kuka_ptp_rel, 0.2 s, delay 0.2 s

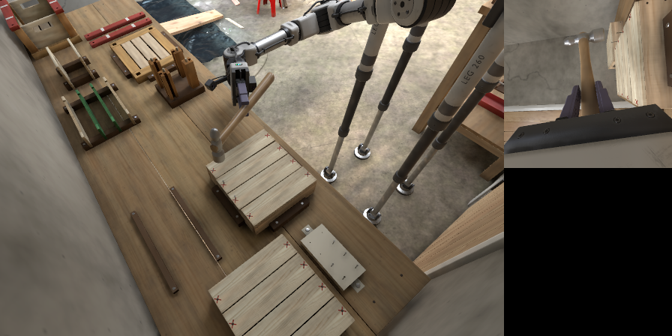R joints 103 59 -95 103 -27 62 -6, 665 -133 160, 45 89 8, 13 3 -99, 28. Torso joints 652. Base. Camera 932 329 686, -27 -47 -84, -81 59 -7

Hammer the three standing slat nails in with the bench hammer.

PTP_REL {A1 -2.67, A2 1.10, A3 1.37, A4 -2.40, A5 -2.42, A6 3.68, A7 -4.48}
GRIP(0.0)
